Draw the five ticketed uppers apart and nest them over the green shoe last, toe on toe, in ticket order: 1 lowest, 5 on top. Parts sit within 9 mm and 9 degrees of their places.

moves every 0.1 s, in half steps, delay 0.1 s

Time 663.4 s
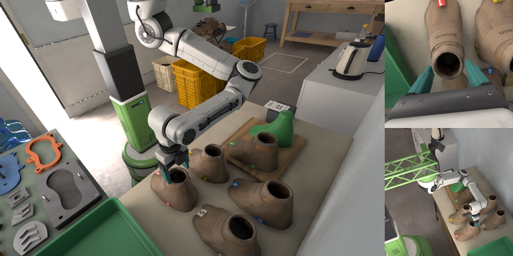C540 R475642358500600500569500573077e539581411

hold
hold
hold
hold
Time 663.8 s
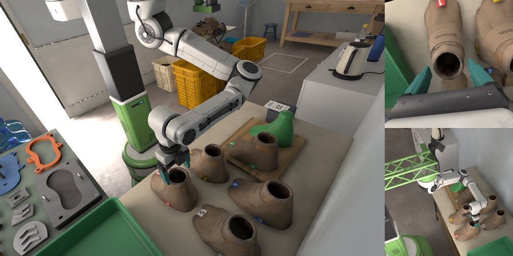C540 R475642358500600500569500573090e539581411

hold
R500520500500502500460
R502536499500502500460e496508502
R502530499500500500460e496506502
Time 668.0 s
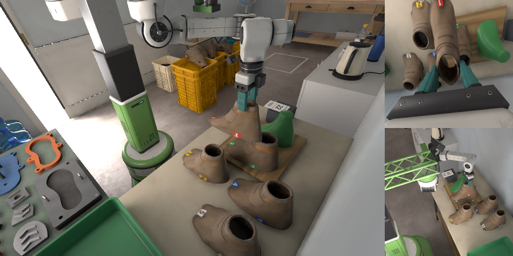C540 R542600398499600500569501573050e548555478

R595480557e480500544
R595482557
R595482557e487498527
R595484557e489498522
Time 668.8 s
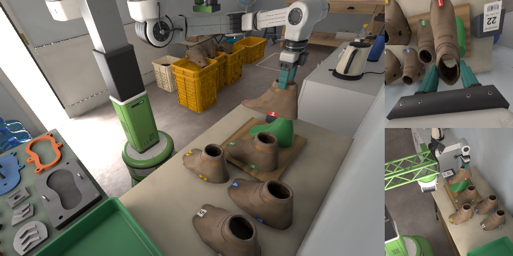C540 R582598422499600500568501573050e542555491

R547586525e495538496
R525588514502498499507e492542497
R508578503e492540497
R500562500e491532500
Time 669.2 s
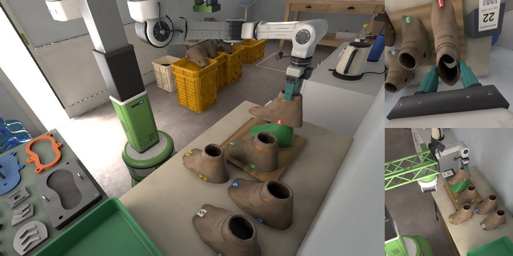C540 R591615427499600500568501574050e540562491

R499548498e493524499
R497534499
R497532499
R500528500500500500507
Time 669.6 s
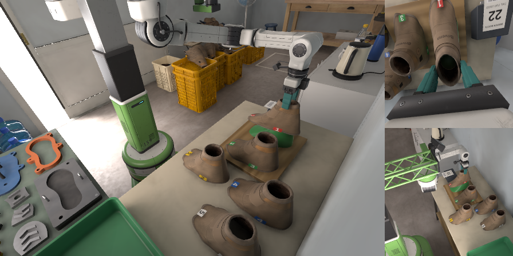C540 R590624427499600500567500574054e539567491

R500526500500500500507
R499530498500500500507
R497528499500500500507
R498528501500500500507
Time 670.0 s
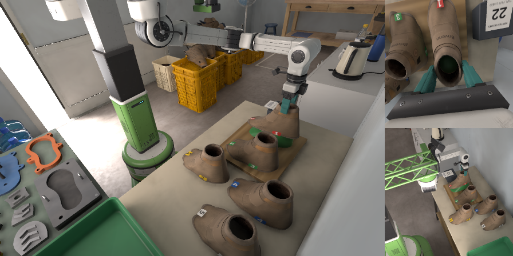C540 R591629427499600500568500574061e538570490

R500528500500500500507
R500526500500500500507
R499526498500500500507
R500528500500500500507
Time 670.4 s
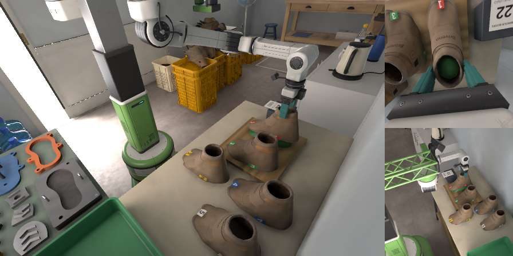C540 R590635427499600501568500574066e538573490

R499530498500500500507
R500530500498500501507
R500530500500500500507
R498528501500500500507
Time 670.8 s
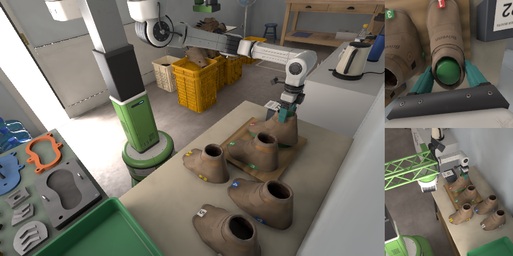C540 R591640427499600500567501574071e537576489

R500528500502500499507
R499528498
R499524498500500500507
hold
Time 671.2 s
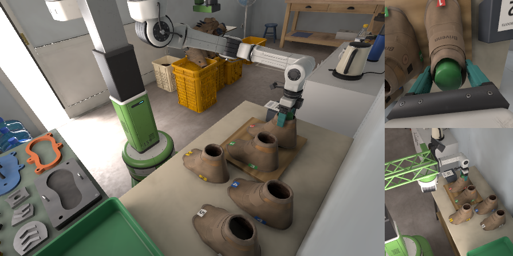C540 R590645426499600501567500574076e536578488

R498506501498502501507
hold
R500500500500500500500
R500500500500500500507
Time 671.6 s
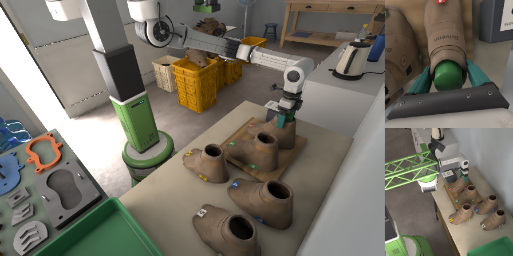C540 R590647426499600500568500573078e536580488

R500500500500500500512
hold
hold
hold
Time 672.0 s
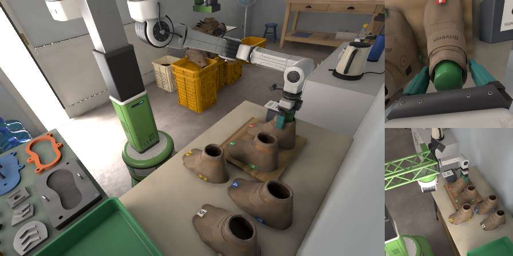C540 R590647426499600500568500573090e536580488

R500496500
R500480500
R500462500
R500452500
R500454500
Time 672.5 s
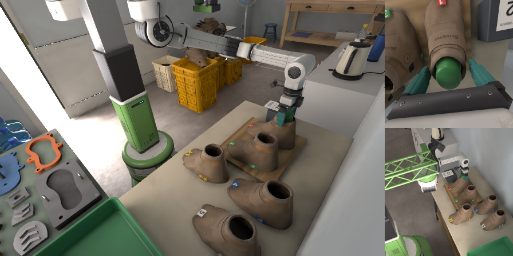C540 R590642426499600500568500573090e536578488

R498472501
R500490500
hold
hold
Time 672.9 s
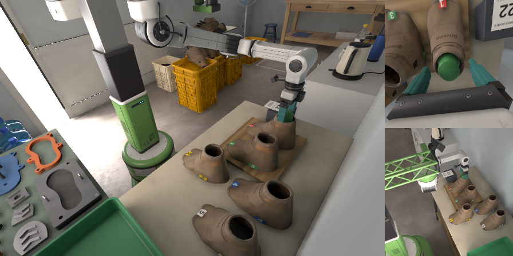C540 R590637426499600500568500573090e537576489

R498472501500500500460
R495446498500500500460
R476442488500500500460
R451456476
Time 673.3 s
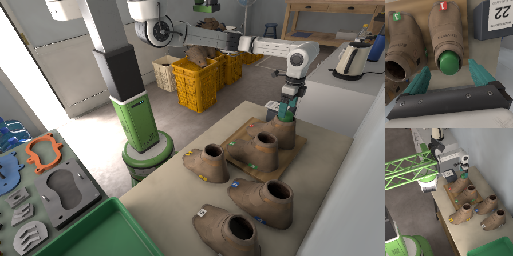C540 R589630426499600500568500573090e538573490

R425482464500500500460e494502510
R410506457500500500460e491516505
R401518452500500500460e490528498
R400518450500502500460e491532491
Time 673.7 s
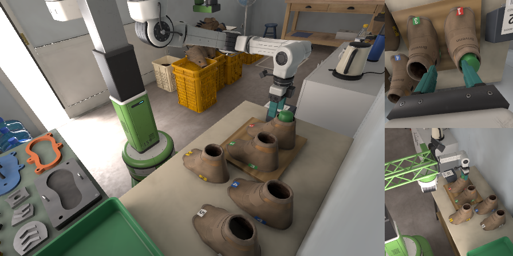C540 R573627418500600500568500573054e536574492

R400518450500502500464e494530485
R400520450e498530479
R400520450
R400518450
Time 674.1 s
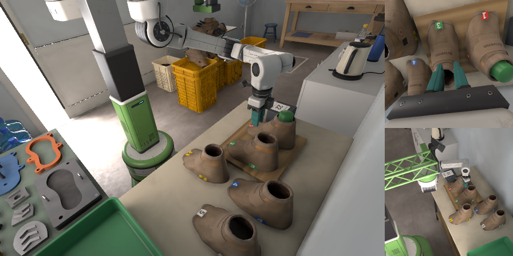C540 R552631408500600500568500573021e535580489

R403518451e512514462
R401520452e520500456
R401518452500502500500e516512449
R400518450e508530437
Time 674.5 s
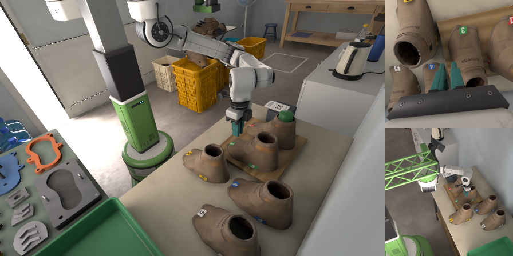C540 R531635397500600500568499573014e537584481

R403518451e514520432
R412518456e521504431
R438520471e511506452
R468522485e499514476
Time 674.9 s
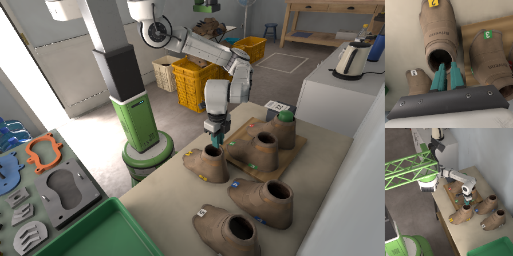C540 R512639388501600500569499572014e540587466

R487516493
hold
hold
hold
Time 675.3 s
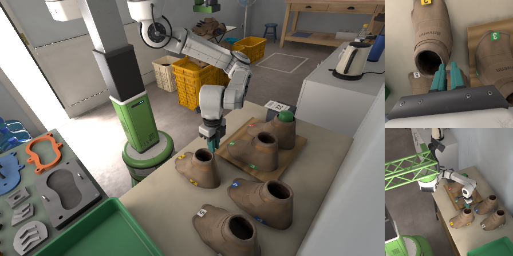C540 R509642387500600500569500572014e540589463

hold
R494482497
R485466492500502500500
R468468483500504500500e523470457
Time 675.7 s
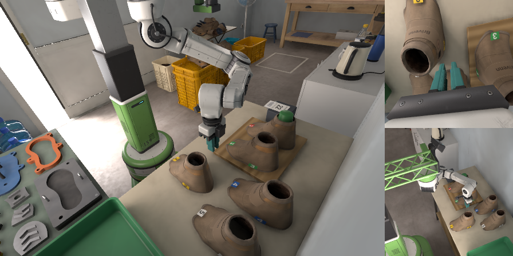C540 R508640386500600500569500572014e540589462

R457484473500506500500e523472441
R449506468500506500500e508496437
R450526469500506500500e495520446
R465528480
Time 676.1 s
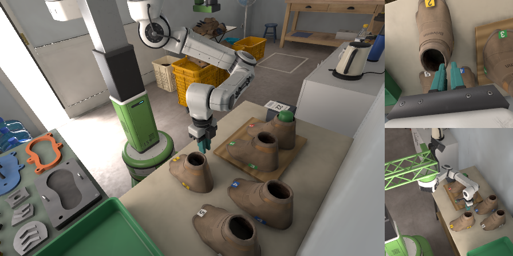C540 R499638380500600500572500569014e544586451

R484522490
R495512496
R497504499
hold
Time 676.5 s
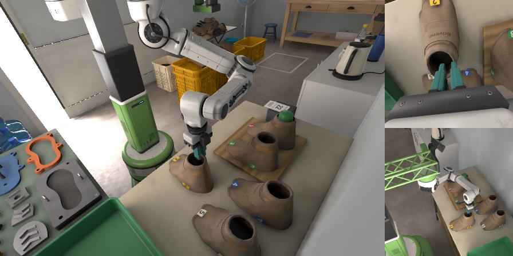C540 R496642378500600500573499569014e542589446

hold
R491492496498502501500
R484486490498504501500
R483496489500506500500
R486508491
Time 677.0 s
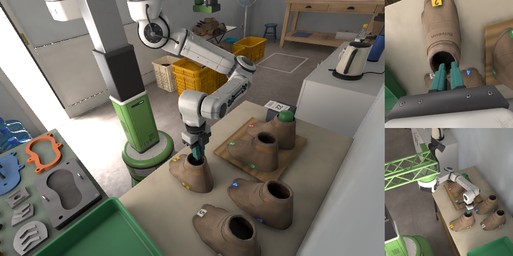C540 R494641377500600499574500568014e542589445

R492510497
hold
hold
hold
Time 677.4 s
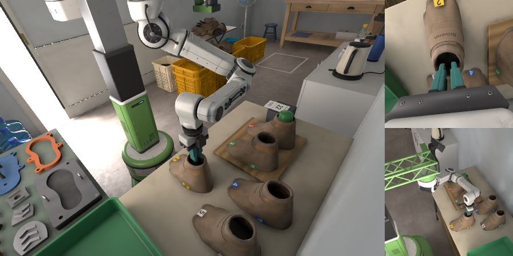C540 R492642376500600500575500566014e541590443

R502512499500500500538
R502522499
R500520500
R500510500
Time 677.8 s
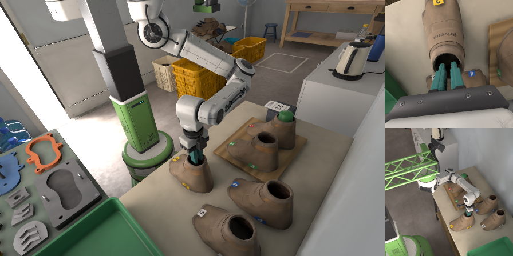C540 R492645376500600500575500566017e541591443

hold
hold
hold
hold
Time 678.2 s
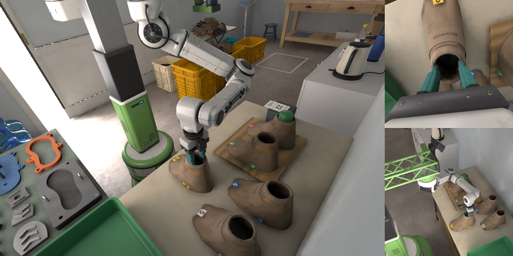C540 R492646376500600500575500566046e540592444

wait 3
R500496500
R500492500
R500486500
R500474500
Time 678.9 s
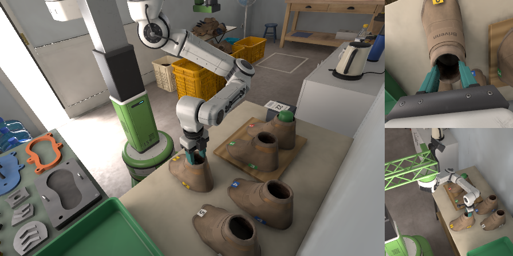C540 R492645376500600500575500566046e541591443

R500466500
R498476501
hold
hold
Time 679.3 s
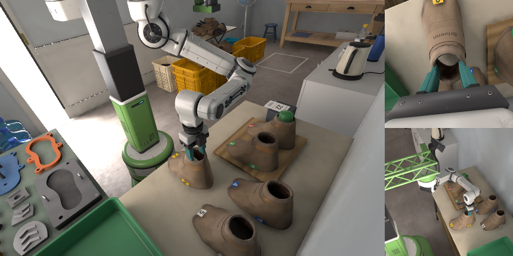C540 R492640376500600500575500566046e541590442

hold
R514478506
R530456514e522462520
R554442526e538424539
R572436535e536418560
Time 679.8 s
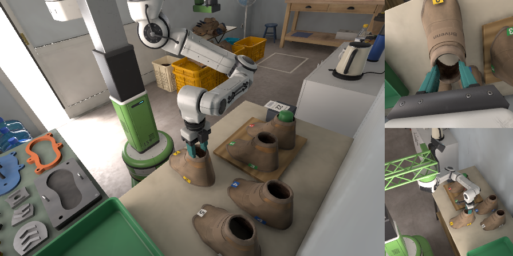C540 R495636378500600500575500566046e543586444

R580434542e522430574
R579434540e513442577
R581434539502498499500e506446573
R582434541502496499500e500448570
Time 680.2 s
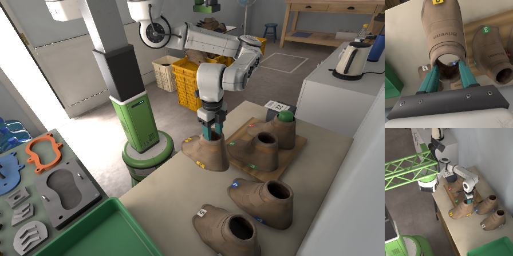C540 R511622386500600500575500566046e549571459

R582436541e496450567
R582438541500498500500e492456563
R585448542500496500500e487462558
R591460545e484466560
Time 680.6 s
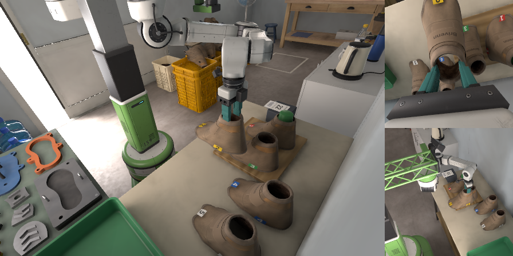C540 R529609394500600500573500568046e548561473

R596472547501496497500
R597480549
R597482549501496497500e483498536
R597482549
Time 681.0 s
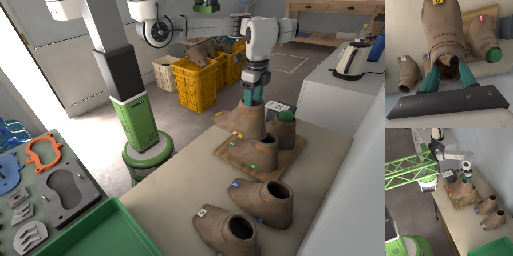C540 R549602404501600500572499570046e545555485

R597482549e489500522
R599484548502498499500e494494514
R599486548502496499500e497500506
R596492547e497504504
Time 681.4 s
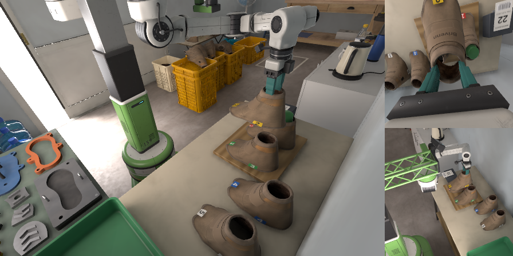C540 R570598414501600501571499571046e542555490

R588520544e498508501
R576552537e497518499
R550582523e493538499
R525600509e490548498
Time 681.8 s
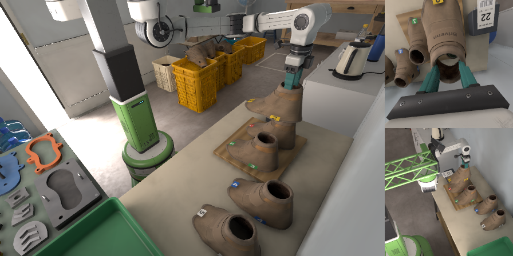C540 R588602424501600501570499572046e542557490

R508604503e489552497
R500594500e489546497
R497576499
R499556498
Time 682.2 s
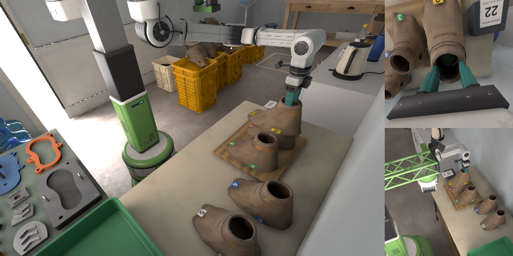C540 R592623425501600501570498572046e540567490

R500536500
R499522498
R497510499
hold
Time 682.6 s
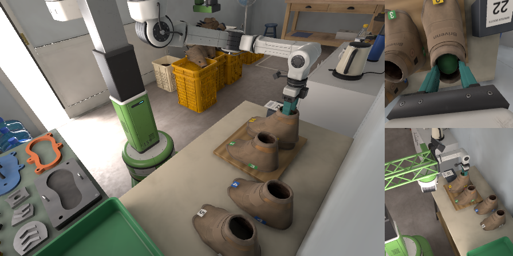C540 R592632425502600501570498572046e539572489

R500498500
hold
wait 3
R498496501
hold
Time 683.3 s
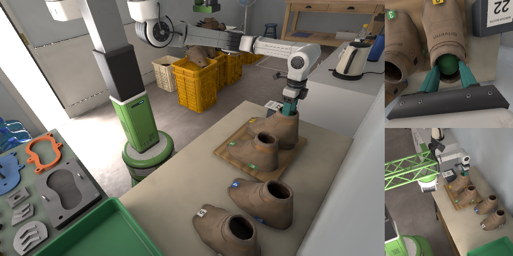C540 R592633425502600501570498572046e539572489

R500498500
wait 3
R500498500500500500490
R500496500500500500490
R498496501500500500490
R498496501
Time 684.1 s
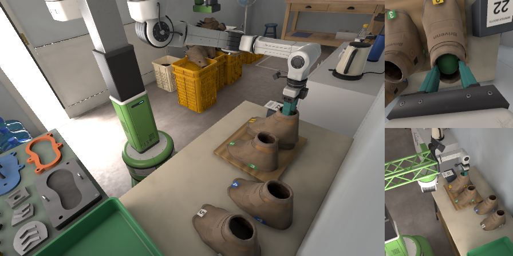C540 R592632425502600501570498572046e539572489

R500494500
R499490498500500500477
R492476493
R483462484
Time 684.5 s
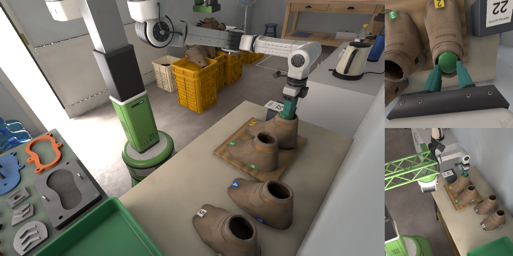C540 R591631425502600501570498572036e539571489

R466464466500498500500
R447476446e509496486
R437500436498498501500e508508480
R433520436499498503500e505520475
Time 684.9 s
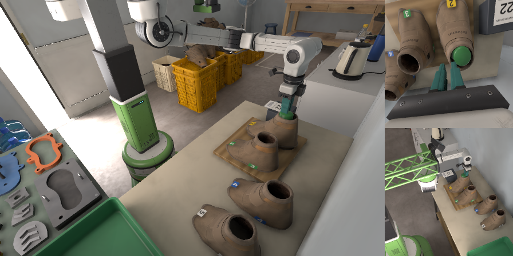C540 R583624416502600501569498572014e540570488

R432534434e504530469
R434536433499498503500e504532464
R437536436e504532464
R444534444e502530465
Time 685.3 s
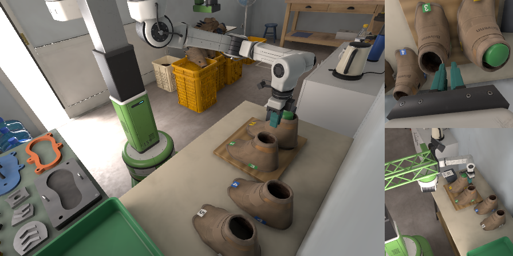C540 R569631402500600501568499574014e541575481

R460528462498500501500e499524476
R481522481
R493514495
hold
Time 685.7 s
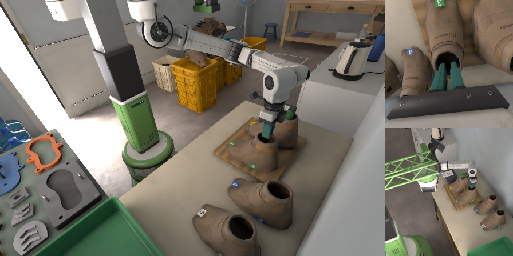C540 R562637396500600500568500574014e541580476

hold
hold
R504512500500500500538
R504522500
R502520499
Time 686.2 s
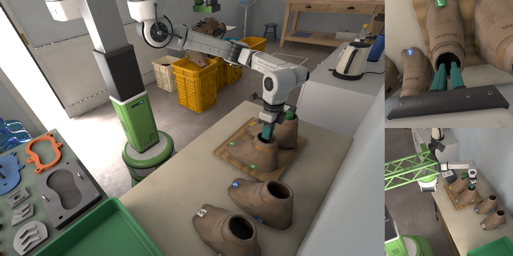C540 R562638395500600500568500574014e541581475

R500510500
hold
hold
hold
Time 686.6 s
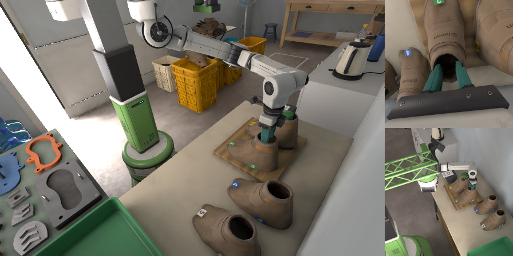C540 R563641395500600500568500574038e540582475

hold
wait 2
R500498500
R500496500
R500492500
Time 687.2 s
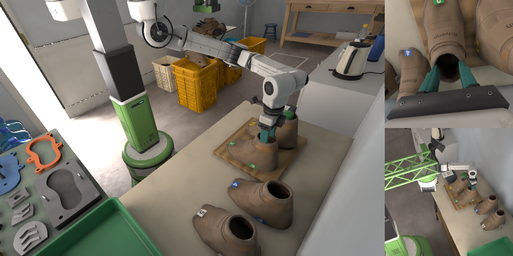C540 R563641395500600500568500574046e540582475

R500486500
R500474500
R500466500
R500474500
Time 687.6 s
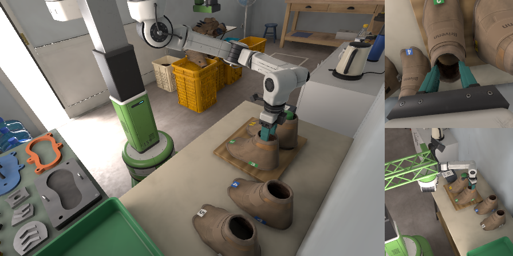C540 R563637395500600500568500574046e541581475

hold
hold
hold
R505472506
R511442512e512464510
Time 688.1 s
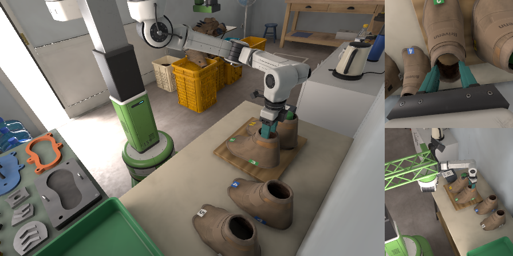C540 R563635395500600500568500574046e541580475

R518414518
R523402522502500499500
R525394526e517424516
R526394529e515408521
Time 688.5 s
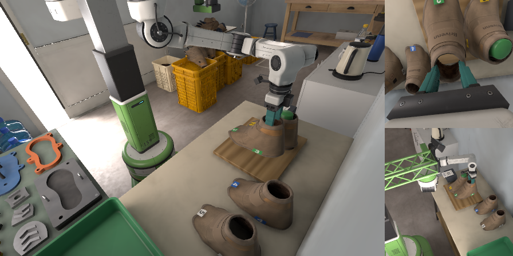C540 R566619399500600500568500574046e544571478

R539406541e507420526
R553426551500502500500e498454526
R565450565501502497500e491478530
R573476572501502497500e488494529
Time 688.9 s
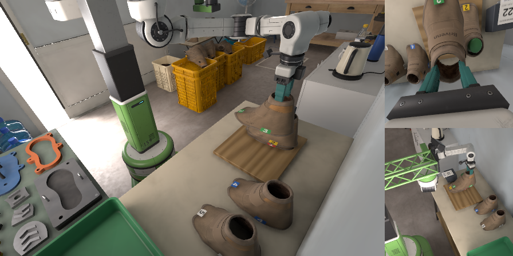C540 R575600407500600500568499573046e546555483

R572514573e484504531
R563550562e486506525
R543582543e487520518
R521600523e488540508
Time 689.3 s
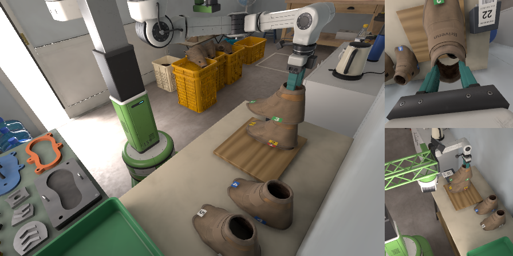C540 R589602422501600501569499573046e543555489

R506604508
R501596502
R500578500
R500558500
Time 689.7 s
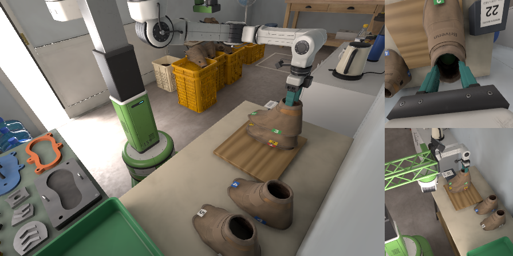C540 R592623425501600501569499573046e541565489

R500536500
R497524499
R500510500
hold
